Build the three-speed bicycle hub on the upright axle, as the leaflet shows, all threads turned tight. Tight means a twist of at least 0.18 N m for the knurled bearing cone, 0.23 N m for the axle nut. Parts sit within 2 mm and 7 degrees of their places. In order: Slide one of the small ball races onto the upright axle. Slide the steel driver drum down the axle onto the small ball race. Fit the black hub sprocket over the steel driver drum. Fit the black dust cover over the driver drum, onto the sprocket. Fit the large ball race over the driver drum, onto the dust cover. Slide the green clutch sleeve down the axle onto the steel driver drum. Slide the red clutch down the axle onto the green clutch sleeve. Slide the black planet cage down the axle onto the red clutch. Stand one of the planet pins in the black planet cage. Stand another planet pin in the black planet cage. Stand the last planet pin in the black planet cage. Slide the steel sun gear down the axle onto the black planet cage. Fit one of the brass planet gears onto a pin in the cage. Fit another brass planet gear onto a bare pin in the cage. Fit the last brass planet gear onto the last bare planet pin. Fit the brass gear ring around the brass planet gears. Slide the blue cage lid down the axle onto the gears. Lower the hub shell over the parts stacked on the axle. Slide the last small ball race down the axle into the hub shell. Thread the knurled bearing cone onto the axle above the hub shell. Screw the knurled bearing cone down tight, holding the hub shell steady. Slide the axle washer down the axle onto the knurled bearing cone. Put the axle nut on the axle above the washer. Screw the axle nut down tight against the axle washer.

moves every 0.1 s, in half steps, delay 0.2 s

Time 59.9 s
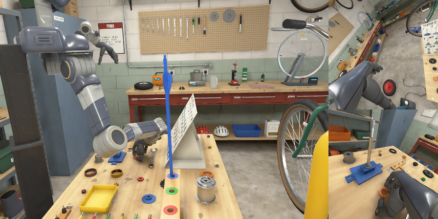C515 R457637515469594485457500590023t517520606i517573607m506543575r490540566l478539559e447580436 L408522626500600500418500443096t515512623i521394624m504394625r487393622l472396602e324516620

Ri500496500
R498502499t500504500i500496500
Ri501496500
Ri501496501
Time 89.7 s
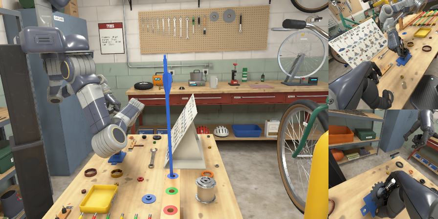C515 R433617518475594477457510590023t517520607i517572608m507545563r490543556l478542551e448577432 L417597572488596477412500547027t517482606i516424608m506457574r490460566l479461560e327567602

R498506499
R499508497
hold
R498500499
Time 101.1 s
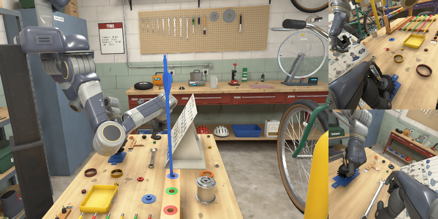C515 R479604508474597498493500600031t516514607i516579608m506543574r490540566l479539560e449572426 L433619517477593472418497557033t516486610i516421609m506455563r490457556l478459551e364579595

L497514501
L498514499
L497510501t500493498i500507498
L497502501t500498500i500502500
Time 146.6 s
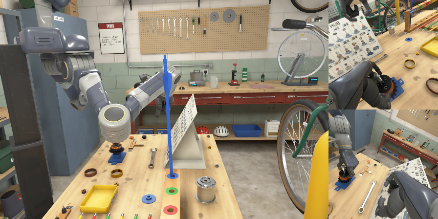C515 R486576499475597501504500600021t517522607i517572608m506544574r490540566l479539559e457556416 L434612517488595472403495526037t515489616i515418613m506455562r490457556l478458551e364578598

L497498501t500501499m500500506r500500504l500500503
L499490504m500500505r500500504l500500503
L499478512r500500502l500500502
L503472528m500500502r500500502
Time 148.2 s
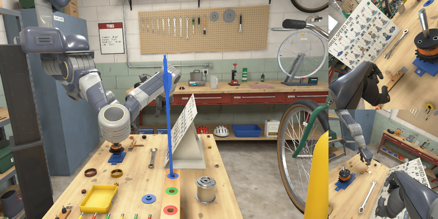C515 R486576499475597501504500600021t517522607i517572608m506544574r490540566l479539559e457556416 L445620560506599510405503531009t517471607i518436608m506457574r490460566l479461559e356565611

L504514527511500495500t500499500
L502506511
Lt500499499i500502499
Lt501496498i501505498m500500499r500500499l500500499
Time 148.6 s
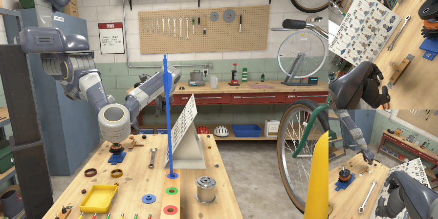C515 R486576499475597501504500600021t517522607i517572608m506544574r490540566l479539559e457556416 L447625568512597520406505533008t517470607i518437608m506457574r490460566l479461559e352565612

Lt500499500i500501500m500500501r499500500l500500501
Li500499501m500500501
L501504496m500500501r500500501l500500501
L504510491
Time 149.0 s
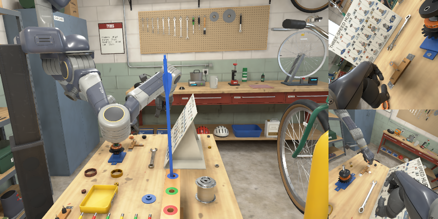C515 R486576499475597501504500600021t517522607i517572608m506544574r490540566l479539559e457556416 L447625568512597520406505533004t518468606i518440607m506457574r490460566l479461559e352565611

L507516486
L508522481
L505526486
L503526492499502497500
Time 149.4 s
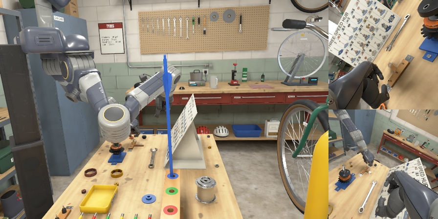C515 R486576499475597501504500600021t517522607i517572608m506544574r490540566l479539559e457556416 L449627566512597520406505533006t517468607i518438608m506457575r490460566l479461560e354567610

L499522497
L497516501500500500500
L497508501
hold
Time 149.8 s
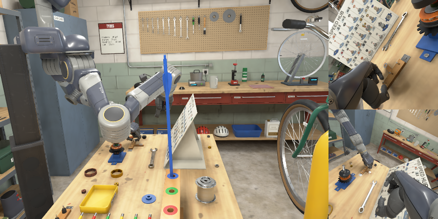C515 R486576499475597501504500600021t517522607i517572608m506544574r490540566l479539559e457556416 L449633565512597519406505533006t517468607i518438608m506457575r490460566l479461560e354570607

hold
Lt500496500i500505500
Lt500495500
Li500505500
Li501506500
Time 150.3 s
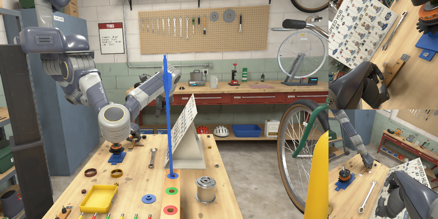C515 R486576499475597501504500600021t517522607i517572608m506544574r490540566l479539559e457556416 L450634565512597519406505533005t517468607i518439608m506457575r490460566l479461560e354570607

Lt500499500
Lt500499500i501505499
Lt500502499i500501499
Lt500499498i500503498m500500498r500500498l500500498
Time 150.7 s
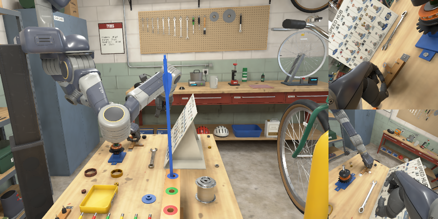C515 R486576499475597501504500600021t517522607i517572608m506544574r490540566l479539559e457556416 L450633565512597519406505533000t517464607i519446609m506457574r490460566l479461560e354570607

Li500502498m500500497r500500497l501500497
Lt501497499i501503499m500500497
Lt501497499m500500497r500500497l501499497
Lm500500497r500500497
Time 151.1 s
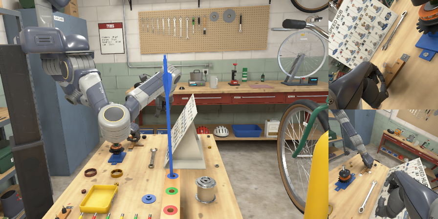C515 R486576499475597501504500600021t517522607i517572608m506544574r490540566l479539559e457556416 L449634565512597519406505533000t517464606i519447608m506457573r490460565l479461558e354570607

Lm500500497l500500498
Lt500497499i500503499m500500497r500499498l500499498
L498490499r500499498
L498480499
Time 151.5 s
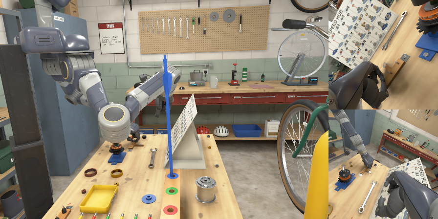C515 R486576499475597501504500600021t517522607i517572608m506544574r490540566l479539559e457556416 L450634565512597519406505533000t518464606i520447608m507457569r490460561l479460555e354570607

L496474499
L495468497
L493462486499502497500
L487458469499506497500
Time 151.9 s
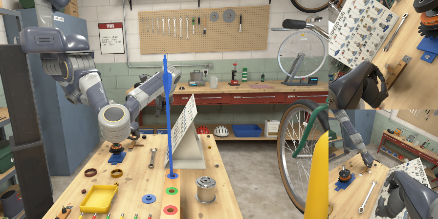C515 R486576499475597501504500600021t517522607i517572608m506544574r490540566l479539559e457556416 L449629564512597519406505533000t517464606i519448608m507457567r490459560l479459554e355569608

L479458449499508497500
L473460429499510497500
L468466415498512499500e518516483
L467470410498512499500
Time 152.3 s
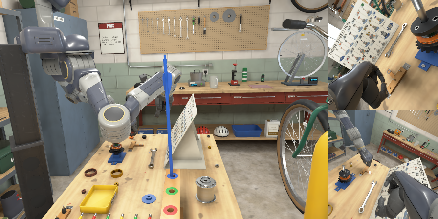C515 R486576499475597501504500600021t517522607i517572608m506544574r490540566l479539559e457556416 L447621558515597518407507537000t517464606i519448608m507457567r490459560l479459554e354569608

L468468411499512497500
L469462417499512497500
L473460429498510499500
L479462442498508499500
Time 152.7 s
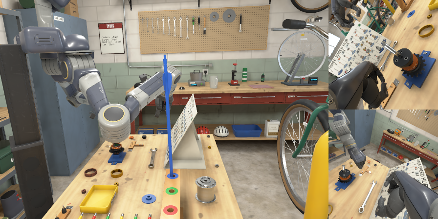C515 R486576499475597501504500600021t517522607i517572608m506544574r490540566l479539559e457556416 L441614538518597516411509545000t517464606i519448608m507457567r490459560l479459554e359574603

L485472461
L488482478500504500500
L494490491
L497496498
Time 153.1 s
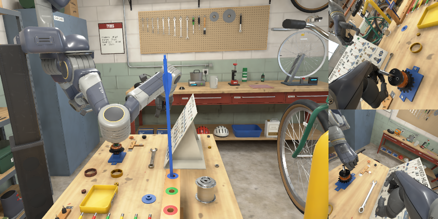C515 R486576499475597501504500600021t517522607i517572608m506544574r490540566l479539559e457556416 L436606525520597514414510550000t517464606i519448608m507457567r490459560l479459554e364580595

hold
hold
L499504497
L500508493
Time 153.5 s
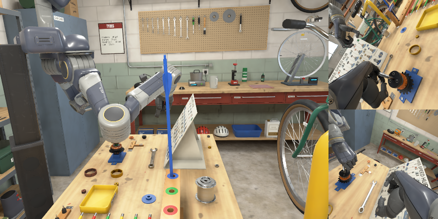C515 R486576499475597501504500600021t517522607i517572608m506544574r490540566l479539559e457556416 L436605524520597514415510551000t517464606i519448608m507457567r490459560l479459554e365580595

L502512489
L502514489
L502512494
L498508499
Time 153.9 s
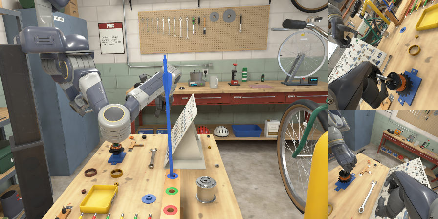C515 R486576499475597501504500600021t517522607i517572608m506544574r490540566l479539559e457556416 L437607522520597514415510551000t517464606i519448608m507457567r490459560l479459554e365581594

L497504501499500497500
L499502502
L499502502
L499502502
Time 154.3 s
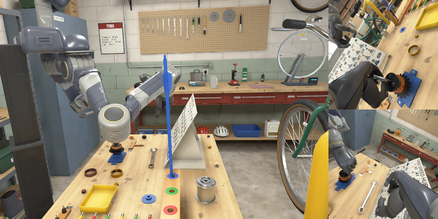C515 R486576499475597501504500600021t517522607i517572608m506544574r490540566l479539559e457556416 L437609522521597514415511551000t517464606i519448608m507457567r490459560l479459554e365581593

L499502502
L499504502
L497506501
L497506501
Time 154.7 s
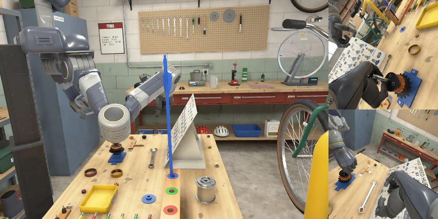C515 R486576499475597501504500600021t517522607i517572608m506544574r490540566l479539559e457556416 L437610522521597514415511551000t517464606i519448608m507457567r490459560l479459554e365581593

L497504501
hold
hold
hold
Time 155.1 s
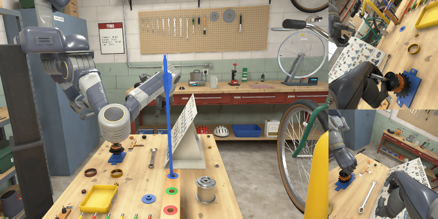C515 R486576499475597501504500600021t517522607i517572608m506544574r490540566l479539559e457556416 L437611522521597514415511551000t517464606i519448608m507457567r490459560l479459554e364580594

L498500499
Lt501498499m500499499r500499499
Lt500499500i500501500m500500499r500500499
L497498501t500501500i500499500m500501500r500501500
Lt500502500i500498500m500501501r500500501
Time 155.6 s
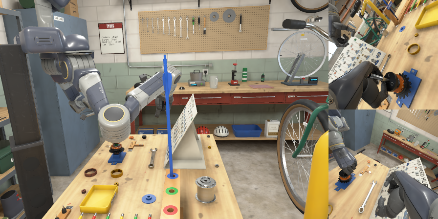C515 R486576499475597501504500600021t517522607i517572608m506544574r490540566l479539559e457556416 L438611522521597514415511551000t517464606i519448608m507456567r490459559l479459554e364581594

Lt500504501i500496500
Lt500505501i499495500
Lt500504500i499493500m500500503r500500502l500500502
Lt500500499m500500505r499500503l500500503
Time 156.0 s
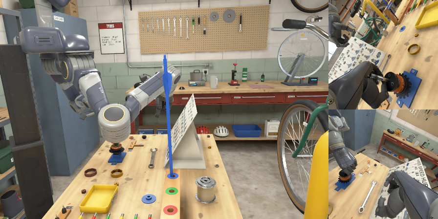C515 R486576499475597501504500600021t517522607i517572608m506544574r490540566l479539559e457556416 L438611522521597514415511551001t517467607i519445608m507457567r491459560l479459554e364581594

R492504504500502500500t501505500i501494500 L497494501m500500505r499500503
R486510510499508497500 L497484501t500498500i500499499m500499504
R478522519500516493500 L498472506r500500502l500500502
R465536530500524490500t500502500i501494500e462530496 L504460515r500500502
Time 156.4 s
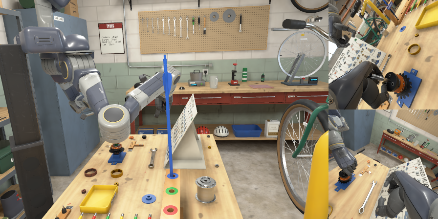C515 R485577499475597502506500600018t517524607i517569608m506544574r490540566l479539559e457556416 L438610522521597514415511551005t517468606i518439608m507457572r490459563l479459557e365581594

R457544539499528487500e455536499 L509458530499496502500
R453548545498532484500t500502500 L509460544498492503500l500501501
R452550550497534483500t500503500 L507462561495486504500r500501501
R452552550496534485500t500504500 L504460575491480506500
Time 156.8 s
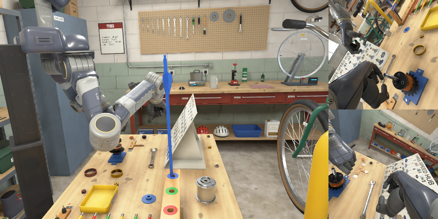C515 R477587508485599505528499596011t517527607i518562608m506544574r490540566l479539559e446565416 L440601528519597514413510548005t517467606i518439608m507456574r490459565l478460558e366580595

R455552552496534485500t500500499i500499499 L502460586490476508500l501501501
R459550554496534485500t500501498i500497498m500500499r500500499l500500499 L499460591488476507500
R460550555495534487500t500502500i499500500m500500501r500500501l501500500 L493460592487476508500
R461552558492534487500t500502500i500499500m500500499r500501500e490546565 L489460591487478508500
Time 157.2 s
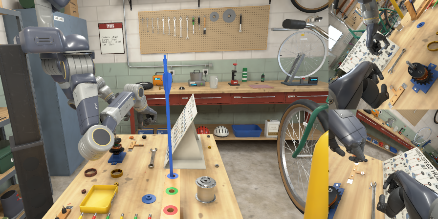C515 R469598518495600505548498587008t517530606i518562608m506544574r490540566l479539559e440573421 L440593544513599510407509535005t517467606i518439608m507456574r490460566l479461559e361577599

R461552558490536486500t501504499i501497499m500500498r500501498l500501498e498542574 L484460591486480507500
R460550560491536484500t500501500i500501500m499500500r499500500l500500501 L479462592484482506500
R459548561490534486500m500500501r500500501l500500501 L470464591484486506500
R455548559489534488500t500499501 L461464587483490508500
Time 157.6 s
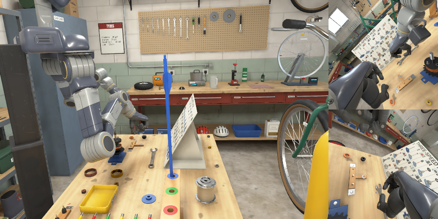C515 R461609531505600499570497572004t518533605i519559607m506544573r490541565l479539558e436584436 L438584564507600500402507518005t517467606i518439608m507456574r490460566l479461560e352573604

R456546557489532488500 L454468582481492507500
R458542551489530488500 L447470578481496507500
R463534540490524491500 L444474568481500507500
R477522528492516494500 L446480555484502506500
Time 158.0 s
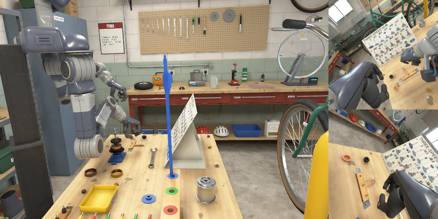C515 R451620544512599488585496553005t518532606i518562608m506544574r490541566l479539560e421593458 L429577583503599486401504510005t517467606i518439608m507456574r490460566l479461560e339570605

R489512517495508497500 L457486539488504507500e471486500
L473490523492504504500e482486505
L486494510
L494498501499500502500
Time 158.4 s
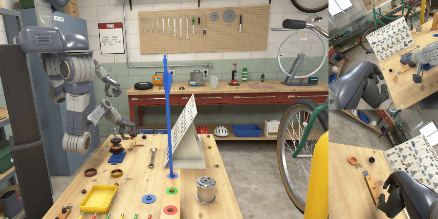C515 R447624550514597481590495543005t518532606i518562608m506544574r490541566l479539560e404592471 L417573595498597475401501512005t517467606i518439608m507456574r490460566l479461560e329566604

hold
hold
hold
hold
L501500496
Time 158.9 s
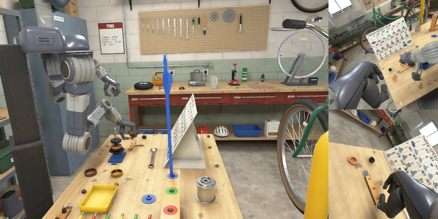C515 R447624550515597481590495544005t518532606i518562608m506544574r490541566l479539560e405592471 L416573595498597474401501512005t517467606i518439608m507456574r490460566l479461560e329566604

L502500494
hold
hold
hold
R502504501
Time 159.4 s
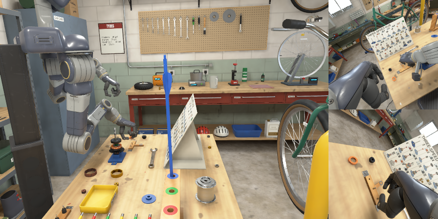C515 R447624550515597482590495544005t518532606i518562608m506544574r490541566l479539560e405592471 L417573595498597474401501512005t517467606i518439608m507456574r490460566l479461560e329566604

R504512505
R507520512
R507524514503502499500
R505526511
R503526502500500500500
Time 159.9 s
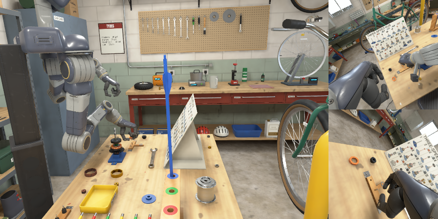C515 R448628552514597482590495543005t518532606i518562608m506544574r490541566l479539560e403592473 L417573595498597474401501512005t517467606i518439608m507456574r490460566l479461560e329566604

R503522499
R501516498
hold
hold
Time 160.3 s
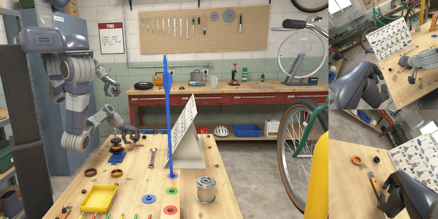C515 R449633553514597482590495543005t518532606i518562608m506544574r490541566l479539560e402592474 L417573595498597474401501512005t517467606i518439608m507456574r490460566l479461560e329566604

hold
R499500497t500505500i500495500
hold
hold
Ri501495500
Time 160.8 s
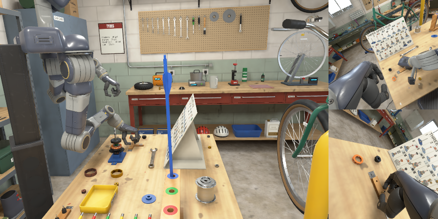C515 R449634553514597482590495543004t518533606i518561608m506544574r490541566l479539560e402592473 L417573595498597474401501512005t517467606i518439608m507456574r490460566l479461560e329566604

Ri501495500
Rt500497500
Rt500498500i500500499
Rt500502498i500499498m500500498r500500498l500500498
